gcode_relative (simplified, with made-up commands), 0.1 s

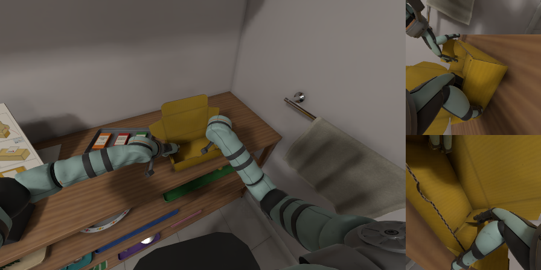R 498 -186 912, -6 -37 -93, 98 16 -13, 81, tips 12 -10 103, 19 91 104, 3 90 105. L 512 25 886, 44 9 -89, -22 98 -1, 17, tips 9 -23 103, 18 -52 104, 3 -54 104. Base. Head -13 43. Camera 113 -19 1420, 66 -17 -74, -23 -97 2

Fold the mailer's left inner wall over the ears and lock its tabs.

T2 G91 G1 X-0.8 Y0.1 Z0.9 A0.5 B3.0 C0.0 S19.6
